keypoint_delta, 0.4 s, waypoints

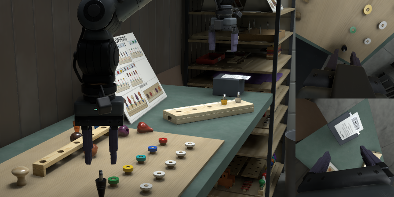R 307 237 1874, 0 100 0, 75 0 -66, 94. L -97 334 881, 0 100 1, 100 0 1, 40. Base. Camera 439, 0 23 97, 100 1 0

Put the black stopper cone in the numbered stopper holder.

R500500500 L497552499502500499502500499 B500500500
